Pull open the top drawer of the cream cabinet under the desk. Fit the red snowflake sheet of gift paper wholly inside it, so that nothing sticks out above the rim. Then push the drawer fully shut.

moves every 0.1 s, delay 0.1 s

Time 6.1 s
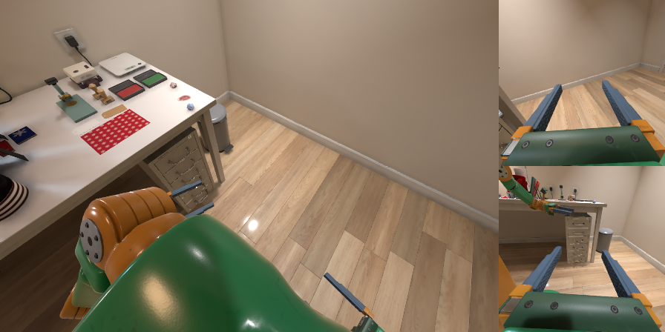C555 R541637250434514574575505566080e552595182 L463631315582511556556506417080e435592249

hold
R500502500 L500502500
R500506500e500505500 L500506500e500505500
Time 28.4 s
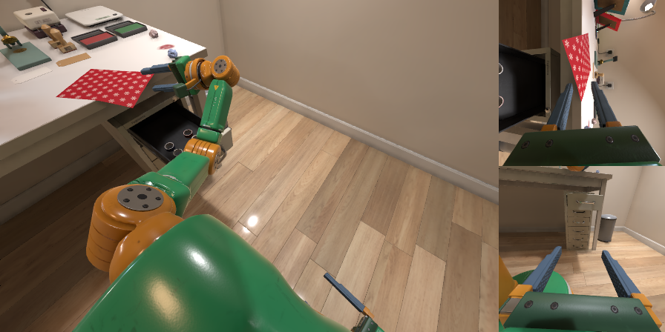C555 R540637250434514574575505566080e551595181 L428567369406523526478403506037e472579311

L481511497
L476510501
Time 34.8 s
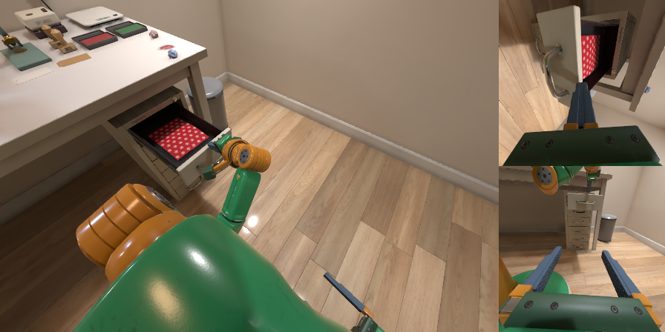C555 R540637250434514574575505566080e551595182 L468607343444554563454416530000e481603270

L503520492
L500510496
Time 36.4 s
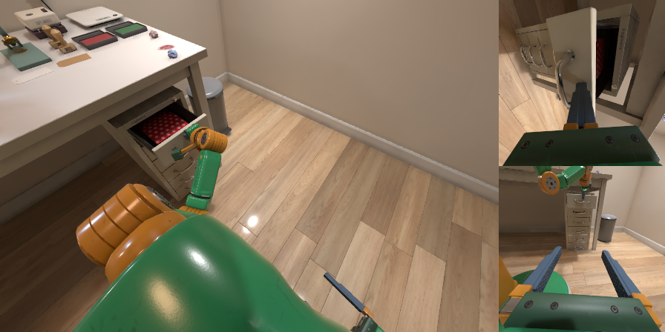C555 R540637250434514574575505566080e551596182 L439614364443555561456417533000e465603281

L457500532
L459500530
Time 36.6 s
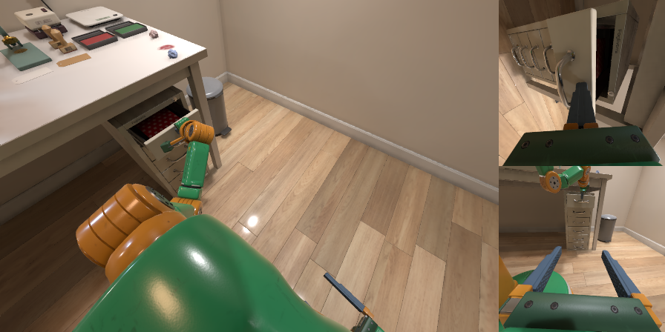C555 R540637250434514574575505566080e551595182 L430614371443555561455417533000e461601286

L463500527
L469500522
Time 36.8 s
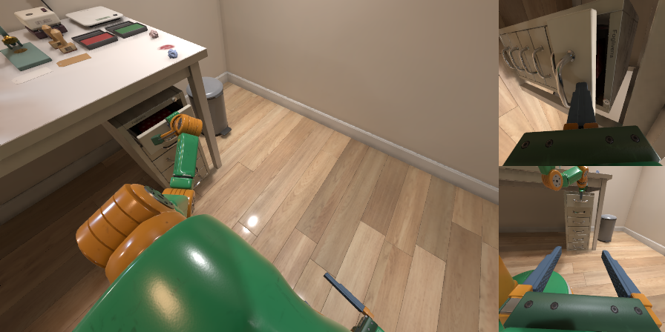C555 R540637250434514574575505566080e551595182 L422614377443555561455417532000e457598291

L473500519
L479500515
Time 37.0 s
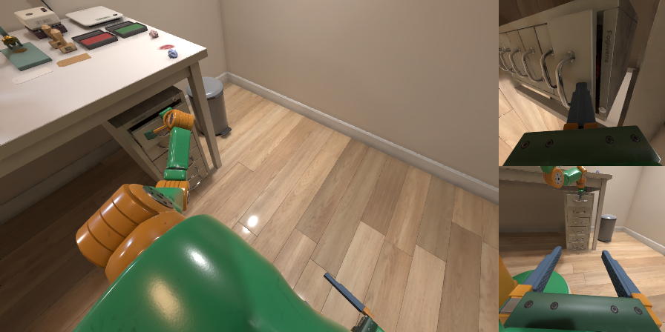C555 R541637250434514574575505566080e551595182 L416613381442555561455417532000e454595295

L484500511
L492500506
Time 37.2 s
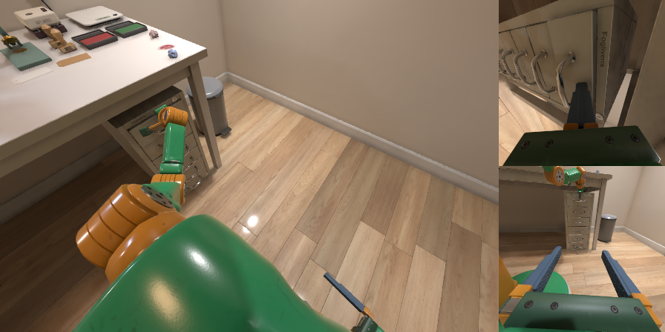C555 R541637250434514574575505566080e551595181 L412614384442554561455417532000e452592297

hold
L500499499
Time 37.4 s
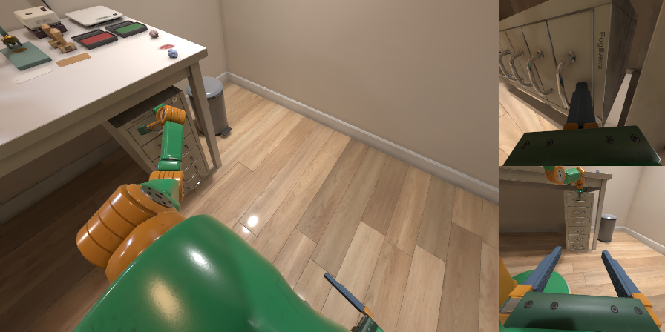C555 R541637250434514574575505566080e551595181 L410614385442554561455417532000e451591299

hold
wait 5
L507498494
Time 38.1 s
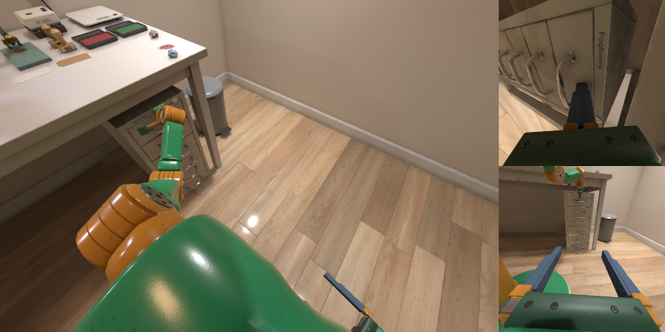C555 R541637250434514574575505566080e551595181 L410614385442554561455416532000e451591299

L514497488
L522495482
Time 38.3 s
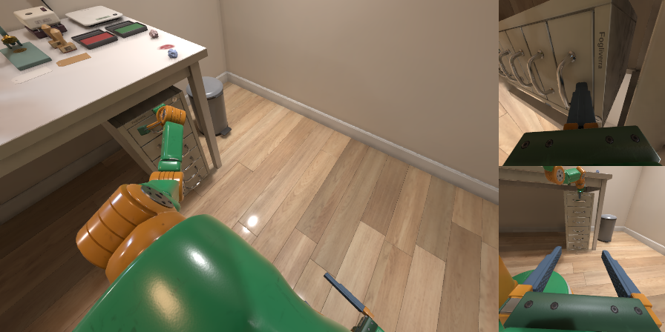C555 R541637250434514574575505566080e552595181 L411613384442554561455416532000e451591298

L528494478500500500535
L531493476
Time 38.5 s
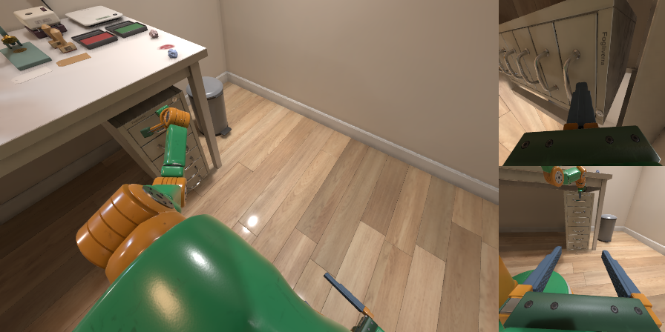C555 R541637250434514574575505566080e551595181 L416612381442554561456416532000e453594295

L530494476500500500540
L524495480500500500540
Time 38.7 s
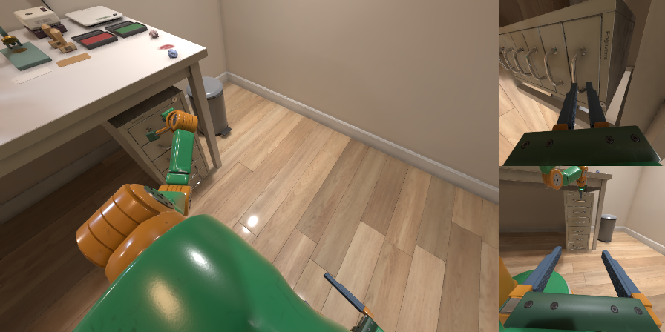C555 R541637250434514574575505566080e551595181 L422611376442554561456416532027e456597292

L518497485500500499524
L509498492
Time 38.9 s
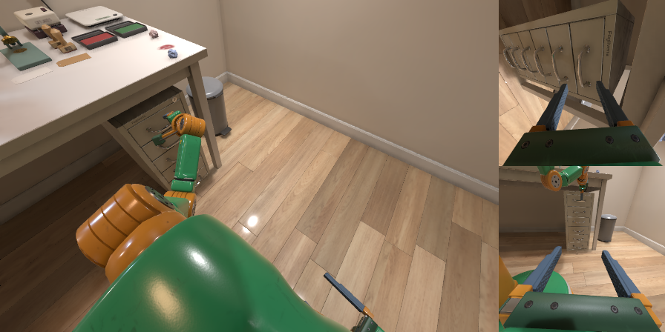C555 R541637250434514574575505566080e551595181 L428610372442554562456416532066e458599289

hold
hold
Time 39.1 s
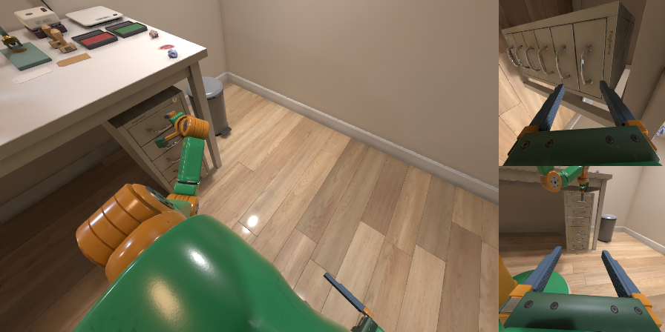C555 R541637250434514574575505566080e551595181 L430610370443554562456416532070e459600288

hold
hold
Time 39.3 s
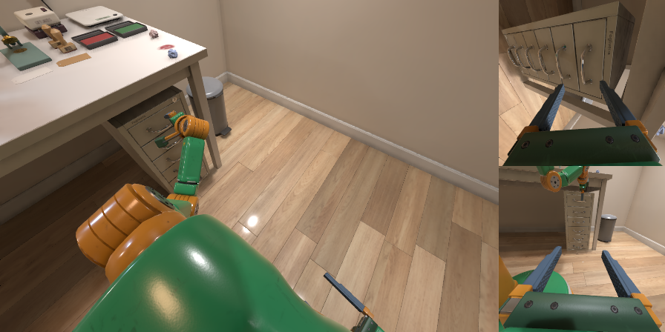C555 R541637250434514574575505566080e551595181 L430610370443554562456416532070e459600288

hold
hold
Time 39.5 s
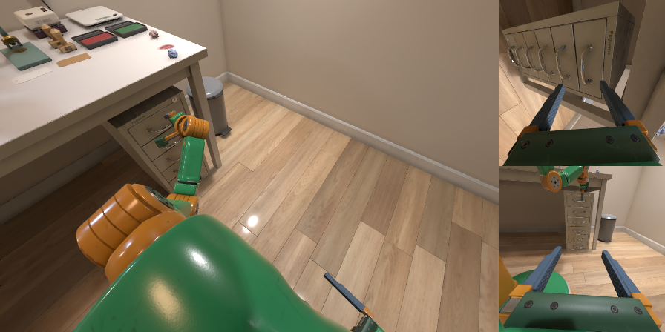C555 R541637250434514574575505566080e551595181 L430610370443554561456416532070e459600288

hold
hold
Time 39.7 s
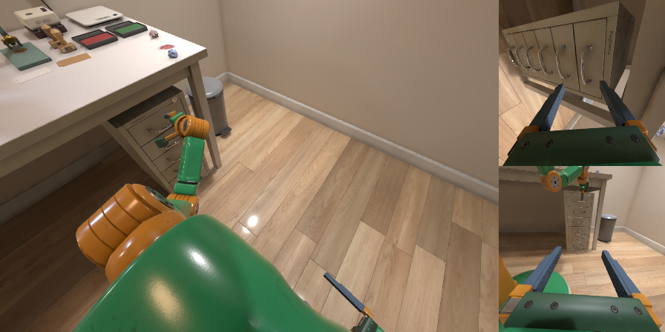C555 R541637250434514574575505566080e551595181 L430610370443554561456416532070e459600288

hold
hold
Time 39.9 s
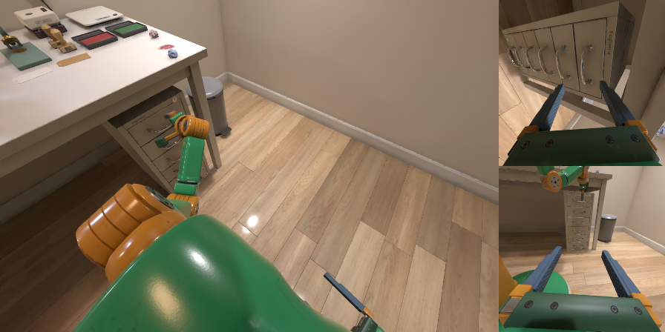C555 R541637250434514574575505566080e551595181 L430610370443554561456416532070e459600288

done
